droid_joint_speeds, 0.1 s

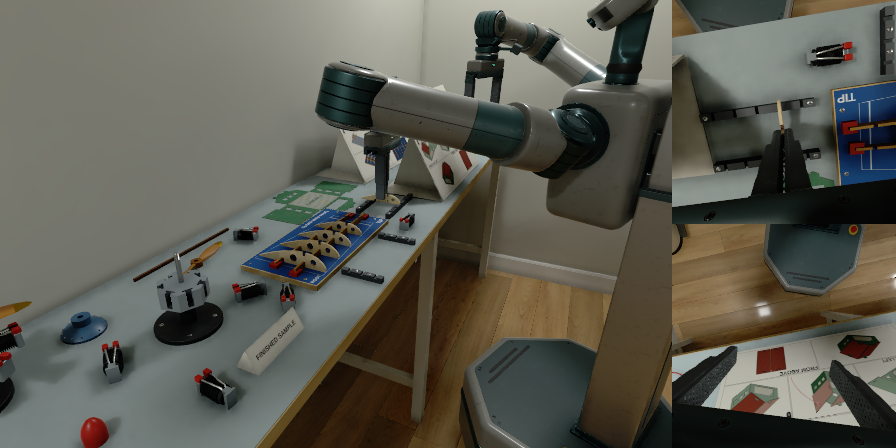R joints 113 31 -79 119 -62 99 -88, 443 -100 189, 0 0 -100, 0 100 0, 128. L joints 124 62 -117 129 104 -83 82, 453 324 46, 0 0 -100, -34 94 0, 3. Torso joints 510. Base. Camera -282 1116 433, 69 -60 -40, -66 -75 -2

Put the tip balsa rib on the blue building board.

[0.01, -0.01, 0.00, -0.01, 0.01, 0.01, 0.00, 0.00, 0.32, 0.36, -0.07, -0.12, 0.12, -0.33, -0.43, 1.00, -0.004, 0.000, 0.000, 0.00]
